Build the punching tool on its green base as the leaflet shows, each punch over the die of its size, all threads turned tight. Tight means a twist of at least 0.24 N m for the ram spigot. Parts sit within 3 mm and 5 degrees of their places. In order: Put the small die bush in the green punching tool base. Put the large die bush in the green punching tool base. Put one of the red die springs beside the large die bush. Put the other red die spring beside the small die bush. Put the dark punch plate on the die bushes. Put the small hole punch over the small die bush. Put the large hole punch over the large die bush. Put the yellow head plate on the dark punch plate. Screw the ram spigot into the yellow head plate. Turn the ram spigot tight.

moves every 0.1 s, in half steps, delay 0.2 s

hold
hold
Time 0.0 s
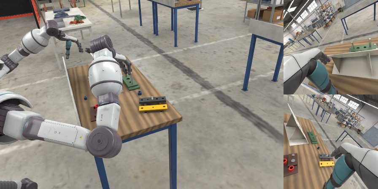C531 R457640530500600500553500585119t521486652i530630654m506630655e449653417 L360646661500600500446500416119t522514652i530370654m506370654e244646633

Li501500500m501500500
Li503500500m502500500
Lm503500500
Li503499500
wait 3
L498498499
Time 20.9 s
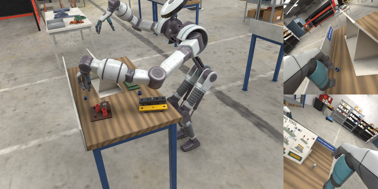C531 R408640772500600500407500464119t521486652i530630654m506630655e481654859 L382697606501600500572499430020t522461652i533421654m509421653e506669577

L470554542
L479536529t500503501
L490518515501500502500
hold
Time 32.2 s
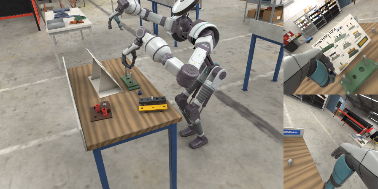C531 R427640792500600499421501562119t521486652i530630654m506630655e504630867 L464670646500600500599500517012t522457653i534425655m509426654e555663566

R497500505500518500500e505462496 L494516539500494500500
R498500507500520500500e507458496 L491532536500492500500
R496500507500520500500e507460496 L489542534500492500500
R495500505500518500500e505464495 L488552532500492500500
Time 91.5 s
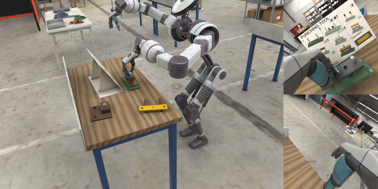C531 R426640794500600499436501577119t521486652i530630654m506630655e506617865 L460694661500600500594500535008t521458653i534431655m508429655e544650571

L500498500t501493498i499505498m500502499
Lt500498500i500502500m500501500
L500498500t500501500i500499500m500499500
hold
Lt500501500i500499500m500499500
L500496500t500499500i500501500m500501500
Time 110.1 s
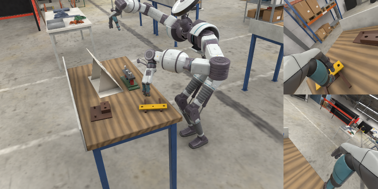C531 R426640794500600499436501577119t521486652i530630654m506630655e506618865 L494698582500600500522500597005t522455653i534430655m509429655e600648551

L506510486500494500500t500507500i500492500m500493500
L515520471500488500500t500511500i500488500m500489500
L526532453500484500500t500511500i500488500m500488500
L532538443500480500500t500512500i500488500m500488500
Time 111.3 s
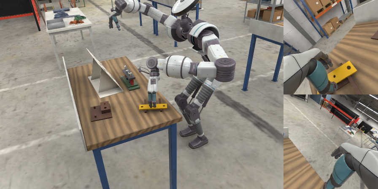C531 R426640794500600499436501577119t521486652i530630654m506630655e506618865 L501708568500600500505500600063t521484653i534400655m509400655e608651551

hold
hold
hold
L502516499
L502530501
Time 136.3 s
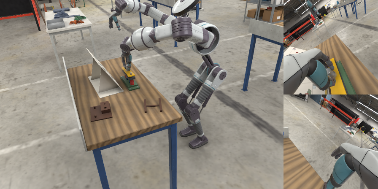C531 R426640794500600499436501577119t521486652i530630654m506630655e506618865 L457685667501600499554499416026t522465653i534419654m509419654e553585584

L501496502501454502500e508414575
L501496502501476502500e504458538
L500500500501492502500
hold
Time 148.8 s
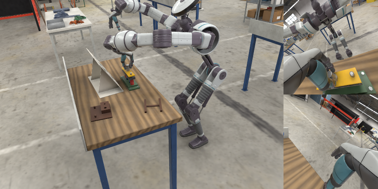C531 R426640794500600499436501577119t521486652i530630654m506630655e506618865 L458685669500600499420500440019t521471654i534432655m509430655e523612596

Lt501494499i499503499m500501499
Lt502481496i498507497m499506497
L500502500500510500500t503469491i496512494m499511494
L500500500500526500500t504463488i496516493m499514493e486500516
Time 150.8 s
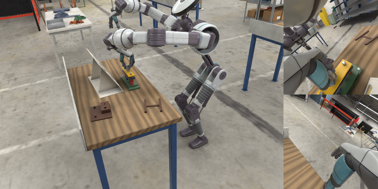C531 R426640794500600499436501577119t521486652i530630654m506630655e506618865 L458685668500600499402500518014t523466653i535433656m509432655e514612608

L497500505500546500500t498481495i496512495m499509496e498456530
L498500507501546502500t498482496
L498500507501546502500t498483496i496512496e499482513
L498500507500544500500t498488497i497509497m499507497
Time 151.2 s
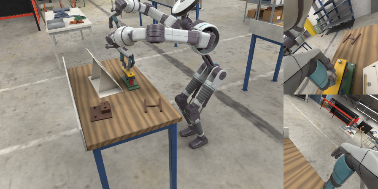C531 R426640794500600499436501577119t521486652i530630654m506630655e506618865 L458685668500600499411500546014t523466653i535432656m509431655e513607612

L498498509500528500500t499496499i499503499m500503499
Lt500501500i500500499m501500500
Lm500500499
L500500506t499502499i500501499m500500499
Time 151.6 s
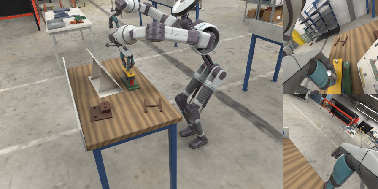C531 R426640794500600499436501577119t521486652i530630654m506630655e506618865 L457685668500600499422500563017t523467654i536429656m510429656e513606613

L498500507501490502500i499501499m499500499
L496500507501472502500t500503500i499500500m500498500e497502503
L495500505500438500500t500505500i499494499m500492499
L497500503500408500500t499504500i499492498m499488499e504514484
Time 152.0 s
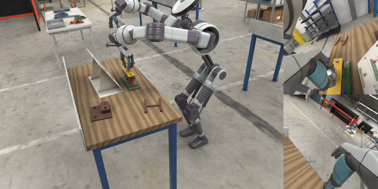C531 R426640794500600499436501577119t521486652i530630654m506630655e506618865 L457685669499600499417500555021t522468653i536427656m510427655e513606613

L498502501500394500500t499501500i499490497m499490499e516512469
L499498498502390499500t499498500i498493498m500497500e530506452
L501500498502390499500t500496500i499498500e542502441
L501498496502390501500t500496500i499502501e553514423
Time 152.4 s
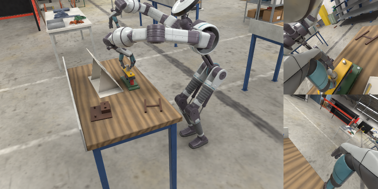C531 R426640794500600499436501577119t521486652i530630654m506630655e506618865 L457685669500600498401500485035t521471653i535417653m509416654e515608607

L501500498502390501500t500496500m500501500e566540403
L501500498502388501500t500497500
L501498498502388501500
L502498499503390503500t500498500e592480427
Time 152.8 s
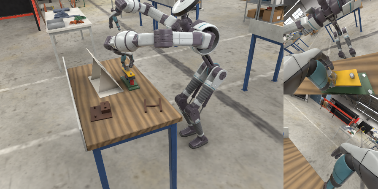C531 R426640794500600499436501577119t521486652i530630654m506630655e506618865 L457685669501600497444498417028t522467653i534418654m509418654e528612590

L502498499503392503500e592456443
L502496501503396503500e586432466
L502496501504408505500e573418488
L502498501504422505500e554402516
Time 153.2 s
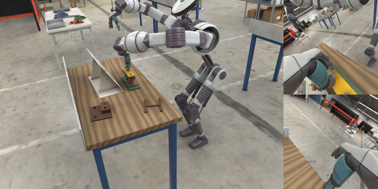C531 R426640794500600499436501577119t521486652i530630654m506630655e506618865 L457685668503600498521498402027t522465653i534418654m509418654e545603579

L502498501501430504500
L502498501501442502500
L500496500501456502500
L499498498499466502500e508418566
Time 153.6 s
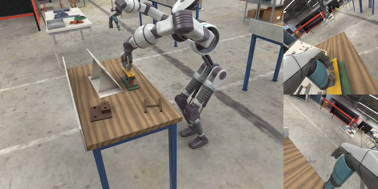C531 R426640794500600499436501577119t521486652i530630654m506630655e506618865 L457685669502600501568499426026t522465653i534418654m509418654e553581587

L501500498499468502500e504432561
L502500499499470502500e505456540
L500498500498478501500e503480518
L500498500498488501500e502494506
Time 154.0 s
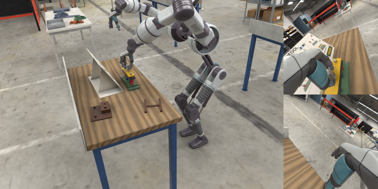C531 R426640794500600499436501577119t521486652i530630654m506630655e506618865 L458685669501600501585500447026t522465653i534418654m509418654e555567598

hold
hold
hold
L501500502500502500500t500501500
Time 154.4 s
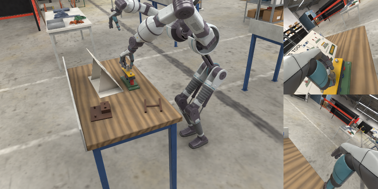C531 R426640794500600499436501577119t521486652i530630654m506630655e506618865 L457685669501600500587500450026t522465653i534418654m509418654e555567598

L501500502500510500500t500497500i500503500m500503500
L498502501500522500500t500496500i500505500m500505500e501582423
L498502499502536499500
L500504494502548499500t500496500i500505500m500505500
L501502496502560499500t499501500i500505500m500499500
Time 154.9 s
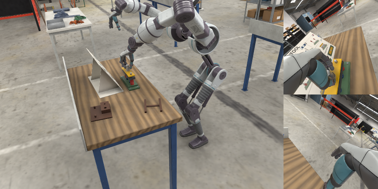C531 R426640795500600499436501577119t521486652i530630654m506630655e506618865 L457685669501600500578500437020t522463653i534423655m509422654e555582585

L500500500502566499500i500505500e476622451
L501502502501570498500i500505500
L501502502501580498500i500505500e449588497
L500504500501590498500i500505500
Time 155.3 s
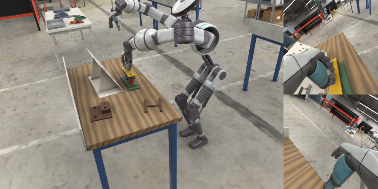C531 R426640794500600499436501577119t521486652i530630654m506630655e506617865 L458685669500600500540500408019t522464653i534428655m509421655e550607574

L499500502501598498500i500505500e423560536
L499502502499604498500t500496499i500502499m500502499e412540556
L499500504499606498500t501490498i499503498m499504499
L499500504499606496500t501485496i498505497m499506498e414518573
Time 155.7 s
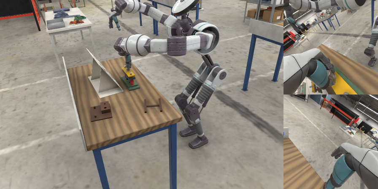C531 R426640794500600499436500577119t521486652i530630654m506630655e506618865 L458685668500600500480500402017t522464653i534433655m509421654e536621580

L499500504497606497500t499485496e419502581
L500500506496606499500t498485496m500504498e427484582
L500500508496606499500e438482577
L501498510496608499500m500503499e450462576
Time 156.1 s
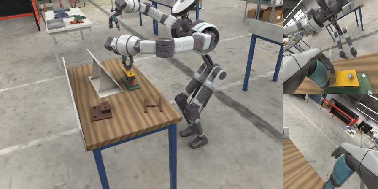C531 R426640794500600500436500577119t521486652i530630654m506630655e506618865 L458685667499600501417500445013t525462653i533434654m508424653e520623594

L501498510498608499500t498486496e462430579
L503498512496608499500i499505498m500503499e478416570
L505498511496608499500e486448547
L507500510496606499500e492492517
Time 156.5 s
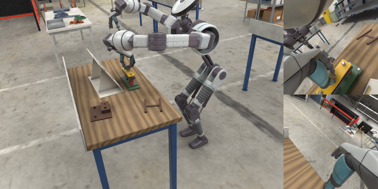C531 R425640794500600499436501577119t521486652i530630654m506630655e506618865 L457685667499600501405499530013t527462653i533433654m509425653e514611609

L507500510498574501500e498510499
L509500510498532501500e499510496
hold
hold
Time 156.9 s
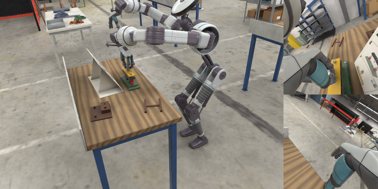C531 R425640794500600499436501577119t521486652i530630654m506630655e506618865 L457685667499600500432499574012t528461653i534432654m509425653e513611610

L511502509500502500500
hold
L511500509500502500500
hold
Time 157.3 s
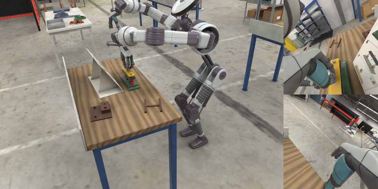C531 R425640794500600499436501577119t521486652i530630654m506630655e506618865 L457685667498600499433499574012t528461653i534432654m509425653e513611609

hold
L511502509500502500500t496479493i498511496m500507497
Lt497470488i497515494m499511495
Lt497469488
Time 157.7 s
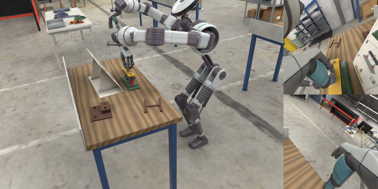C531 R425640794500600499436501577119t521486652i530630654m506630655e506618865 L457685667498600499433499575012t529461653i534432654m509425653e513611609

Li496515494m499511495
hold
hold
L513502511500504500500t496472490i496514495m499510496
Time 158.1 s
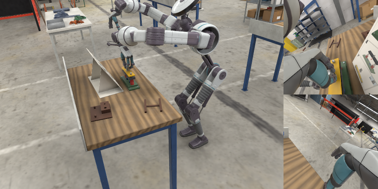C531 R425640794500600499436501577119t521486652i530630654m506630655e506618865 L457685668498600499434499575010t529460653i534432654m509426653e513611609

Lt495476492i497512496m500508497
Lt494479493i497511496m500506497
Lt494482494i498510496m500505498
Lt493483494i497509496m500504498
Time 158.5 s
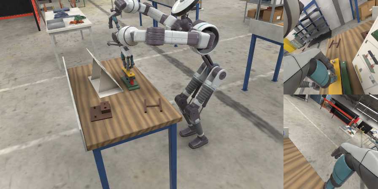C531 R425640794500600499436501577119t521486652i530630654m506630655e506618865 L457685668497600499435499576010t530460653i534432655m509427653e513611609

Lt493484495i498509497
L511502509t494488497i498506498m500503499
Lt498496499i500502499m500501499
L511500509t500500499i500500499m499500500
Lt499500500i500499500m500499500
L508502508500498500500t498500500
L506502507500488500500t497500500i499501500m500498500e500490506
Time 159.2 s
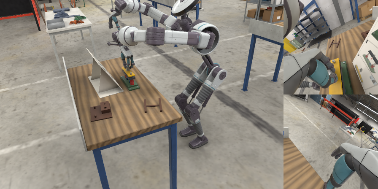C531 R426640794500600499436501577119t521486652i530630654m506630655e506618865 L458685668498600499435499576015t533462653i536429655m508426653e513611609

L504502505500472500500t497501499i499499499m500496500e501466518
L503502503500440500500t493504500i499494499m500494501e503450526
L503500503500408500500t490504500i499490499e502472514
L500498500500392500500t488502500i498490499e508502485
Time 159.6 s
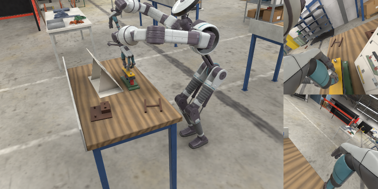C531 R426640794500600499436501577119t521486652i530630654m506630655e506618865 L458686668498600499424499565020t533466653i535427655m509423653e513605612

L499500496502390499500t489500499i499496500e517514464
L500502494502390499500t491498499
L501500496502390499500
L501500498502390499500t499497500
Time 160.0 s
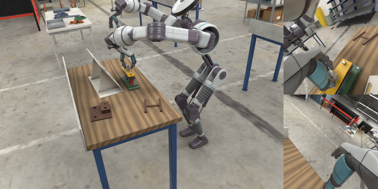C531 R426640794500600499436501577119t521486652i530630654m506630655e506618865 L458686669499600497400499491031t518470653i533417654m509419654e517606606

L504500499502390501500t502496500e563530412
L504500499502390501500t504496500
L503500497502390501500t505496500e587500418
L504498499503390503500t505496500e592470433
